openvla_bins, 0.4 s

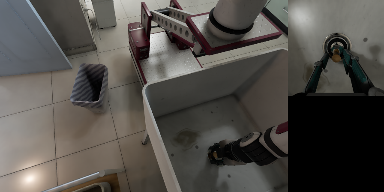R 306 250 614, -3 44 90, 6 90 -43, 43. Camera 1228, 3 -44 -90

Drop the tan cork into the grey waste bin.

128 128 128 128 128 128 6
